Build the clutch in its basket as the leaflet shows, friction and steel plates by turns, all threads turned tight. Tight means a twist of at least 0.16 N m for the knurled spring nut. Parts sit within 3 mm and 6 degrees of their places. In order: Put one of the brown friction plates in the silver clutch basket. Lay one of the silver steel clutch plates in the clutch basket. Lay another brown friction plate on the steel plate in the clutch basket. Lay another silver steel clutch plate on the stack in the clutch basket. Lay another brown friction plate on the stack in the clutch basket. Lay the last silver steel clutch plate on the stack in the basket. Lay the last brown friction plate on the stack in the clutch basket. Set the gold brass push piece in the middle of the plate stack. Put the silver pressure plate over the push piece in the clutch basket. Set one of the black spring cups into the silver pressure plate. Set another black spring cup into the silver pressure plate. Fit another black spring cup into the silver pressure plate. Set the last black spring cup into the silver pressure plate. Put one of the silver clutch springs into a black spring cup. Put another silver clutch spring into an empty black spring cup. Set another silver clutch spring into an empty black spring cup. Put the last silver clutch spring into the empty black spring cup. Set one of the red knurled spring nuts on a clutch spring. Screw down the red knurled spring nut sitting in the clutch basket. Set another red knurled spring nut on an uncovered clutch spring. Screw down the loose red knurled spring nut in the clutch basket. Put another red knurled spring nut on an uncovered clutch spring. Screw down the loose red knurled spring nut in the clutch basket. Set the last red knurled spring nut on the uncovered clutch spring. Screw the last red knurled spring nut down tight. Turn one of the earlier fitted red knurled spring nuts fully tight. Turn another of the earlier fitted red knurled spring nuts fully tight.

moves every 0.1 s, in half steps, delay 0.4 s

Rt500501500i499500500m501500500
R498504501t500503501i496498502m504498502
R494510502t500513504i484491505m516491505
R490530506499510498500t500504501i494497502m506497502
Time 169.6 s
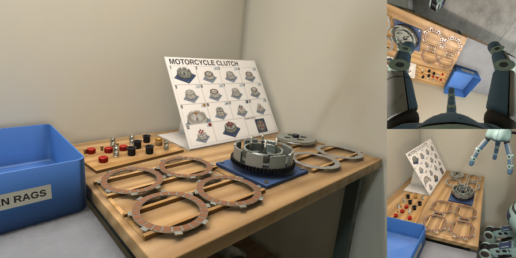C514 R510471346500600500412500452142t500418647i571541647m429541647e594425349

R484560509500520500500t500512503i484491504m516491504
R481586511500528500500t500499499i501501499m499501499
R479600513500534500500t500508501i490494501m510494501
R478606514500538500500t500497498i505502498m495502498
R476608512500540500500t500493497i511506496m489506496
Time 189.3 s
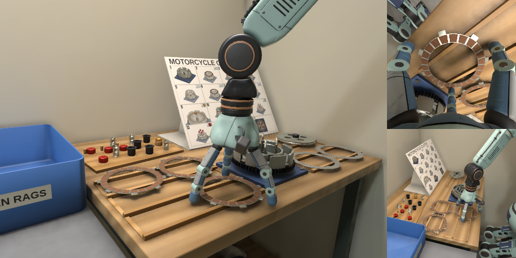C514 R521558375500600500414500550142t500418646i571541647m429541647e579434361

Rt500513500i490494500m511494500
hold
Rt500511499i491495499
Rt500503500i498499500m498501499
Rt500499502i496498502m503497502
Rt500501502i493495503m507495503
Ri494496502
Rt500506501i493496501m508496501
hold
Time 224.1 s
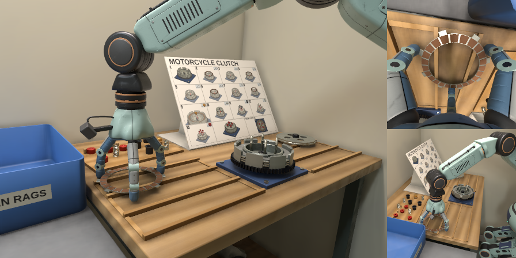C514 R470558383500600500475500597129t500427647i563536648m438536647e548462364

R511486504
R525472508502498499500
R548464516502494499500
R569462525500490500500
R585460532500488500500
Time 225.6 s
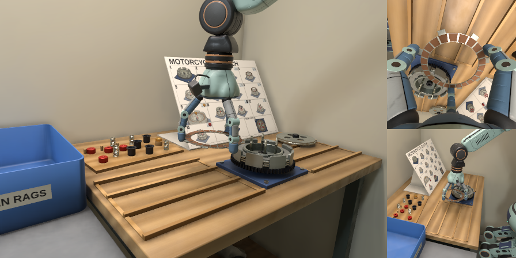C514 R519537400499600500452499588128t500426647i562535647m438535647e586432365

R559498520500488497500
R532506512500492497500
R515508508
R507508505500498500500
R501504502500498500500
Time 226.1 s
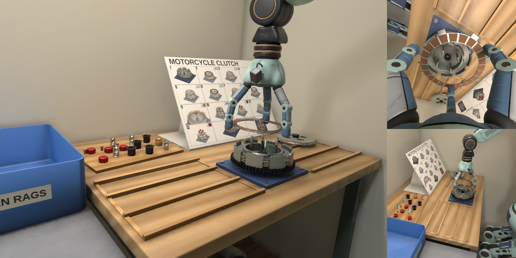C514 R543533408500600500441500581128t500426647i562535647m438535647e600426360

hold
hold
R502510499i493495501m507495502
R502522499
R500530500
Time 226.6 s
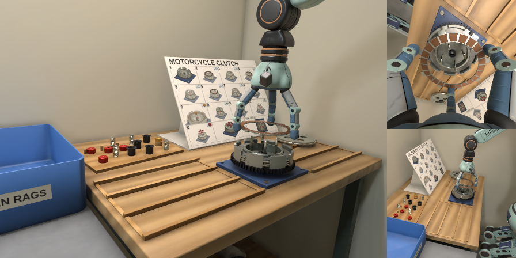C514 R545534409500600500439500579128t500426647i562535647m438535647e600426360

R499534498
R502530499
R500520500
R500512500
R500506500
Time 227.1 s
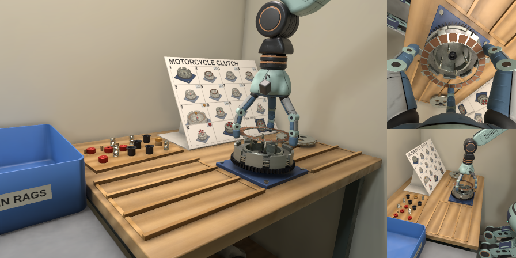C514 R545540409500600500439500579128t500426647i562535647m438534647e598428363

R500502500
hold
hold
Rt500503501i497498501m504497501
R500500500t500501500i500500501m500500501
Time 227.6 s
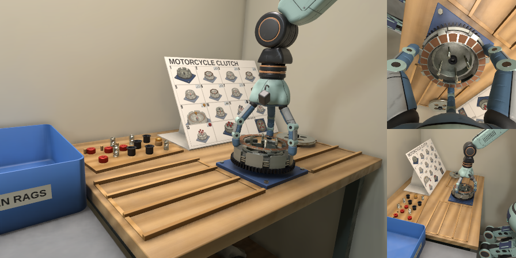C514 R545543409500600500439500579128t500426647i562535647m438534647e597428364

Rt500498500i502501500m498501500
Rt500496500i503502500m496502500
Rt500495500i504502500m496502500
Rt500497500m496502500
Ri502502500m498502500
Rt500501500
Rm500501500
hold
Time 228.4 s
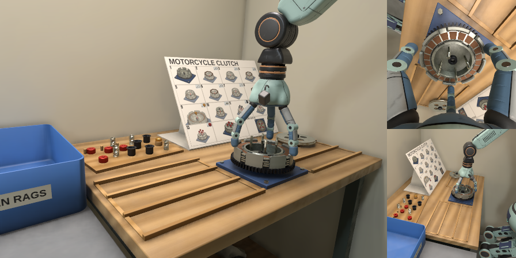C514 R545543409500600500439500579139t500421647i567538647m433537647e596428364

hold
R490484501t500511500i490494500m510495500
R476468500
R451462498t500510499i491495499m510495499
R426462497t500506499i491495499m509495499
R404462498t500505500i490495500m510495500
R397464499t500505500i489494500m511494500
R412474499t500506500i489494500m511494500
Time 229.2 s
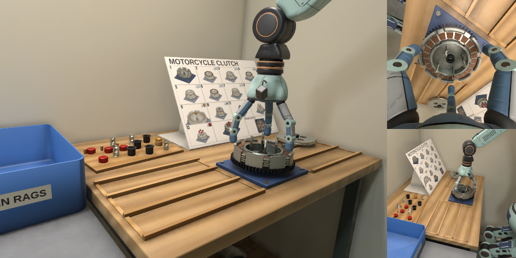C514 R542539409500600500439500579120t500432647i559534647m441534647e596428363

R438486498t500508500i490494500m510494500
R462496498t500508500i490494500m510494500
R479502500t500509500i490494500m510494500
R490502501500500500500t500509500i490494500m510494500
Rt500508500i490494500m510494500
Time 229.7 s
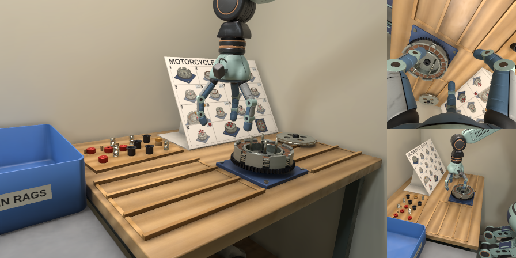C514 R518530409501600500439500579092t500441647i545526646m456526646e584434367

Rt500512500i490494500m510494500
Rt500512500i496497500m504497500
Rt500512500i496497500m504497500
Rt500509500i499500500m501500500
Rt500503499i493497498m507497498 B502502500
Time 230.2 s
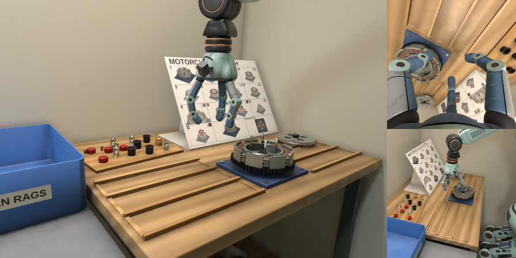C514 R514530409501600500439500580061t500454647i530517647m470518647e582435368

Rt500505500i498499500m502499500 B507508500
Rt500503499i496498499m503498499 B515516500
Rt500506498i495497498m505497498 B521524500
Rt500501500i499499500m501499500 B526529500
Rt500503499i497498499m504498499 B528531500
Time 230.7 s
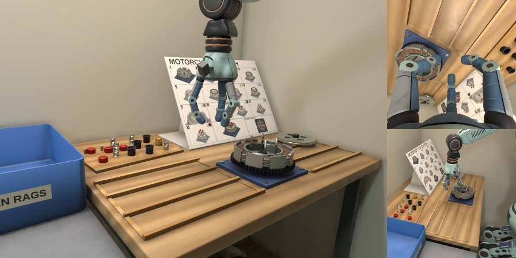C514 R514530409500600500439500580042t500468646i523514646m477514646e581435368

Rt500499501i502501501m498501501 B528531500
R500500500i504502501m496502501 B526529501
Rt500499501 B522524501
B516517500
B509510500
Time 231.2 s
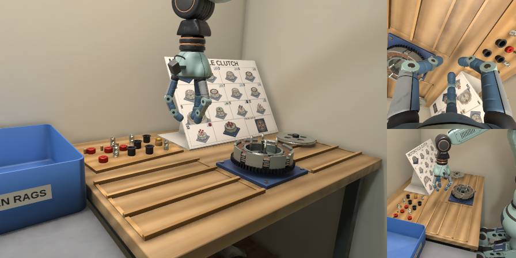C514 R495530413500600500439500580033t500473645i520512645m480512645e561435373

hold
hold
hold
hold
hold
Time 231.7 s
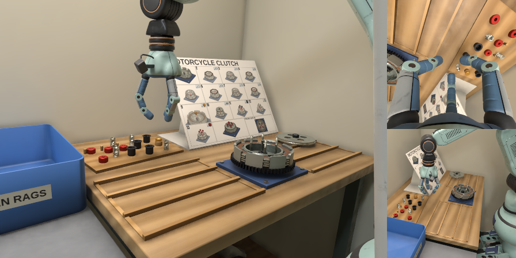C514 R482530416501600500439500579039t500472646i524514646m476514646e550435375

hold
hold
R499494508t500501500i499499500m501499500
R497490521500498500500t500505498i494497498m506497498
R494502542500490500500t500501500i499499500m501499500
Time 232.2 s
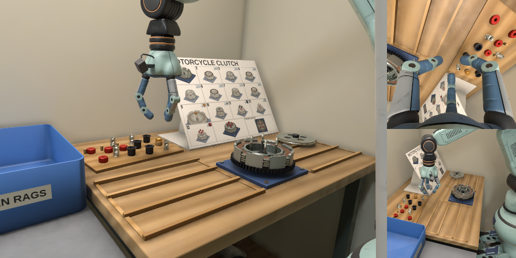C514 R482530416501600500439500579039t500472646i524514646m476514646e550435375

R493520559500482500500t500504499i495497499m505497499
R490536572500476500500t500499501i500500501m500500501
R488542579500472500500t500503500i495498499m505498499
R488548581501468502500t500498501i503502501m497502501
R488548579501468502500
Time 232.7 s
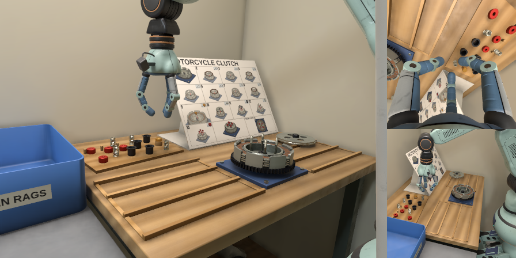C514 R481531424501600500434500575033t500475646i521512646m479512645e548438379

R491540560501470502500
R494530539501474502500
R497520521501482502500
R499514511500488500500
hold
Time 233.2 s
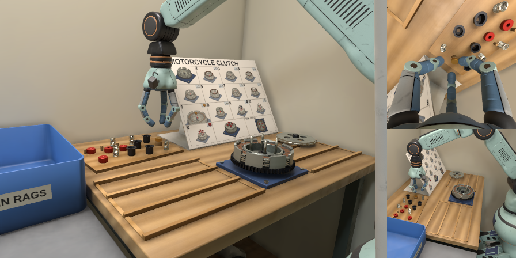C514 R478542444500600500416500554035t500474646i522513646m478513646e539451392

hold
hold
R496510501
R493524504503500500500
R494534502
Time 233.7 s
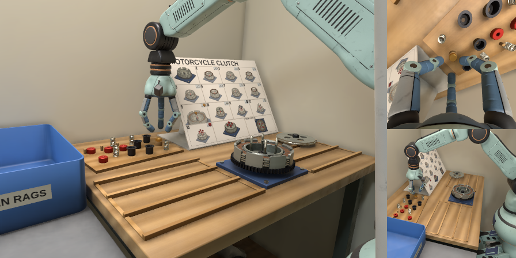C514 R478545448500600500411500545036t500474646i522513646m477513646e538453394

R497534500
R500526500
R502516499
R500508500
R500502500
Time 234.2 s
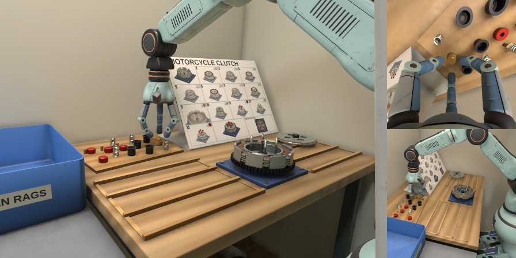C514 R476552448500600501411500545036t500474646i522513646m477513646e536456395

hold
hold
Rt500505500i496498500m504498500
hold
Rt500505500i496498500m504498500
Rt500505500i496498500m504498500
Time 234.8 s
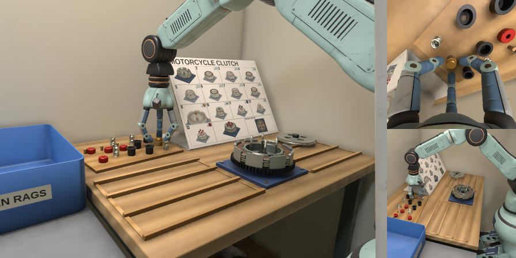C514 R477554448500600501411500545036t500474646i522513646m477513646e536456395

Rt500505500i496498500m504498500
Rt500505500i496498500m504498500
Rt500499500i496497500m504497500
Rt500499500i501500500m504497500
Rm504497500
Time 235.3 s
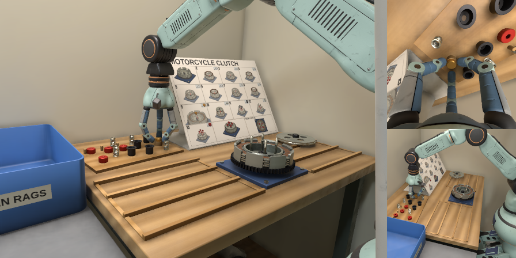C514 R477554448500600501411500545023t500481647i517510646m483510646e536456395

Ri501500500m504498500
Rt500501500i499499500m502499500
Rt500505498i494496498m504498498
Rt500508496i490494495m507496495
Rt500508497
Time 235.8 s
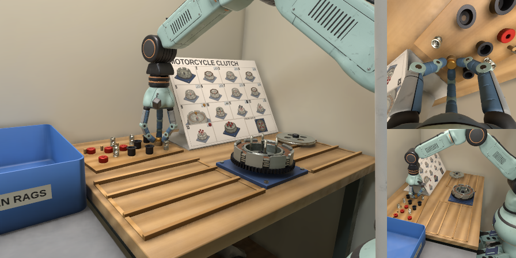C514 R477554448500600501411500545019t500481647i517510647m488507647e536456395

Ri492495496
Rm505497497
hold
hold
R503486495498500501500
R508474482
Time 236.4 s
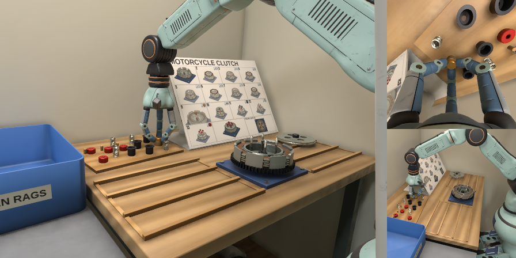C514 R477554448500600501411500545015t500483647i515509646m490506645e536456395

R527470461499494498500
R547470441499486498500
R569466433500482500500
R585460433500480500500
R594460438499478498500
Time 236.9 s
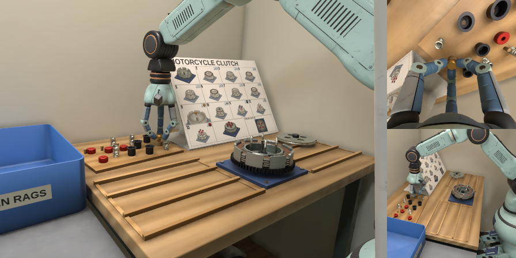C514 R478550445500600500410499545015t500483647i514510646m490506645e537454394

R598460445499476498500
R600462451499476498500t500507497i493493496m505497498
R606462454499476498500
R607466456499476498500
R610470459499476498500
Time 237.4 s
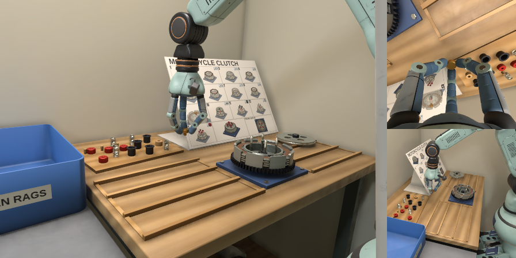C514 R502540427499600501403499525015t500483647i514510646m490506645e557433378

R609478462499476498500
R605486465499476498500
R583502474499478498500
R557516483499482498500
R529520494500486497500
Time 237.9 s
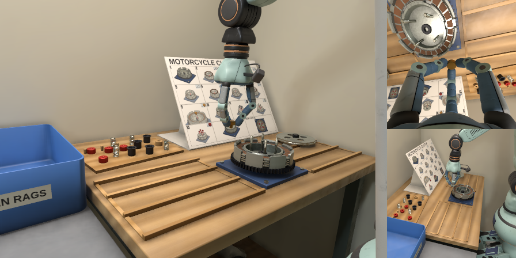C514 R531532415499600501400499503015t500483647i515509646m490506646e578423359

R511516498500492497500
R503510500499496498500
hold
hold
hold
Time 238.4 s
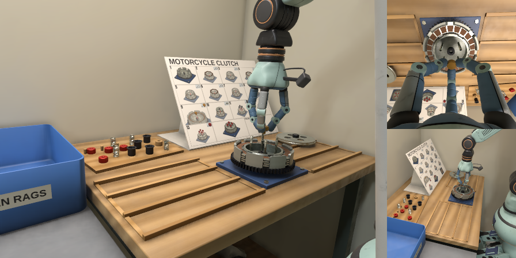C514 R544535411500600500401500488015t500483647i515509646m490506646e583421352

R500514500
R500528500
R502538499502502499500
R500540500
R500534500500500500500
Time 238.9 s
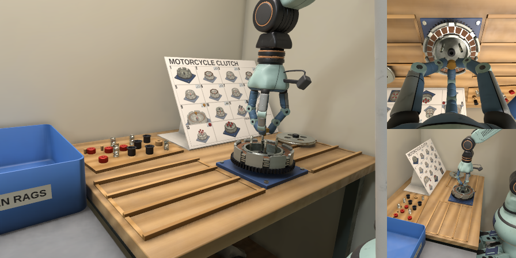C514 R544537411500600500401500487015t500483647i515509646m490506646e582422354

R500524500
R500516500
R500510500
R500506500
R500504500
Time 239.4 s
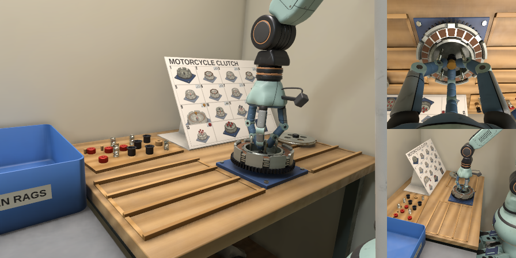C514 R544546411500600500401500488015t500483647i515509646m490506646e578423359

hold
hold
hold
Rt500504498i496497498m502498499
Rt500501500i499500500m501500500
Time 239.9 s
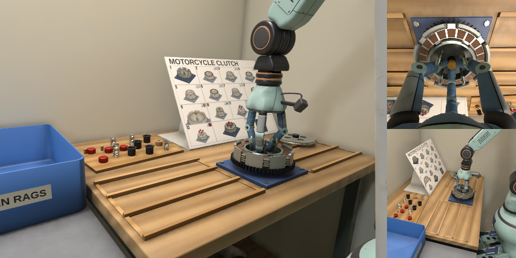C514 R544547411500600500401500488015t500483647i515509646m490506646e577423360

Rt500498500i502501500m498501500
Rt500496500i503502500m497502500
hold
Rm498501500
Ri500499500
Ri500499500m496502500
Rt500501500
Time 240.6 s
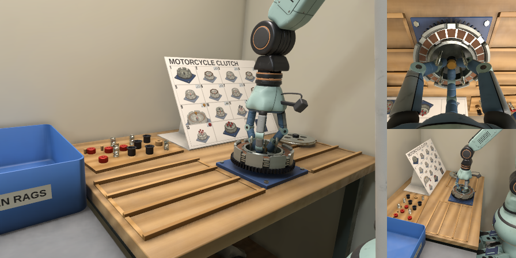C514 R544547411500600500401500488019t500481647i516511646m489507646e577423360

Rm496502501
hold
hold
R500480500t500488500i510506500m489506500
R503460503t500476500i521512500m479512500
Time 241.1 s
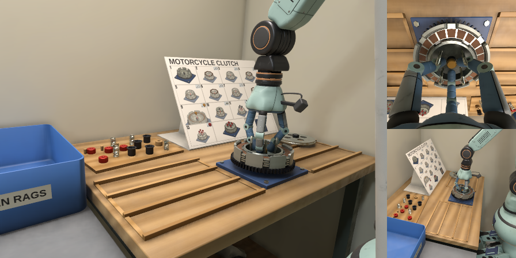C514 R544547411500600500401500488024t500479647i518511646m483510646e577423360

R515456521501502502500t500466500i530517500m470517500
R532466544500504500500t500463500i534519500m466520500
R550484570500508500500t500467500i533518500m467519500
R564500590500512500500i528514498m478513499
R571508598500512500500t500488499i517508497
R570510600502514499500t500493499i504502499
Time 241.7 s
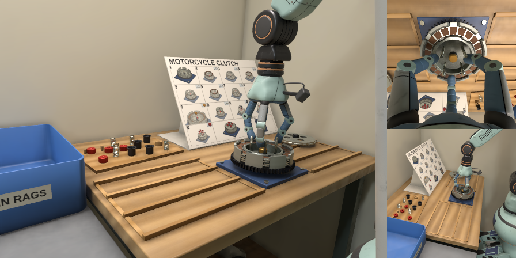C514 R546540414499600501401500489078t500451647i540524647m460523647e580422356

R569512599502516499500t500496499i498499500
R571514598502516499500t500499500
R569516599502516499500t500501500
R568518597502516499500i499500500
R568520597502516499500
